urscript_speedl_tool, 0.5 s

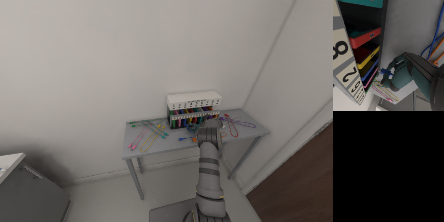R 152 589 611, -93 -1 38, -3 100 -3, 3, tips 15 28 91, 16 49 92, 5 38 53. Base. Camera 1504, 0 59 81, 100 0 0

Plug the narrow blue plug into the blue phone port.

speedl(in_tool([0.020, -0.003, 0.014, -0.07, -0.12, 0.17]), a=5)
rq_move(254)
set_thumb([0.000, 0.000, 0.000])
set_index([0.000, 0.000, 0.000])
set_middle([0.000, 0.000, 0.000])
set_base([0.000, 0.000, 0.000])
